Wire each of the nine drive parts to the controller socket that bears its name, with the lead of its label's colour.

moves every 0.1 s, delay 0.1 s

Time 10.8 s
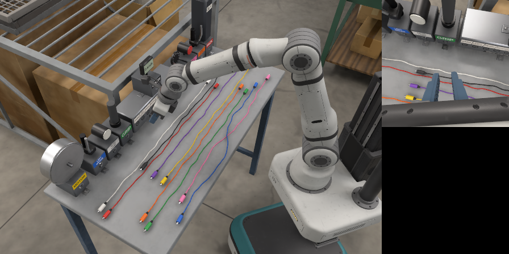C548 R467737469459591510522499598022e574645448

R473516452499482500500
R474516455500481501500
R475515459500480501500
R476514463500480500500
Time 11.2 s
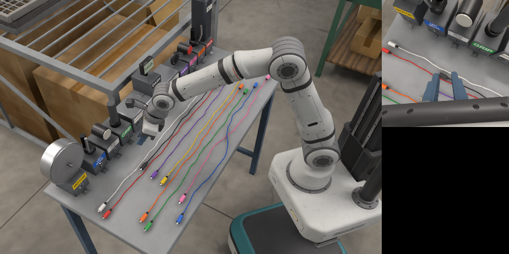C548 R456743450458591499497499600022e565649445

R478514466499480500500
R479514468499480500500
R480514470500480500500
R480514471500480500500
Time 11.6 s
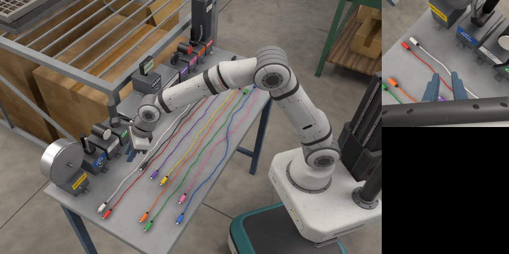C548 R447749436460591487469500595022e555655442

R481514471500481500500
R481513470500481500500
R481513470500480500500
R480514471499480500500
